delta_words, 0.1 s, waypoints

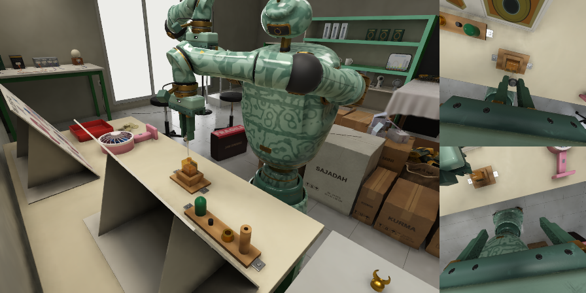R -59 125 822, 0 100 0, -69 0 72, 110. L -88 279 625, 1 100 0, -70 1 72, 19. Base. Camera 444, 1 45 89, 100 -2 0

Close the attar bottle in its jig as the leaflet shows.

R right 0 L down 15 tipaway 0 close 19 B500500500
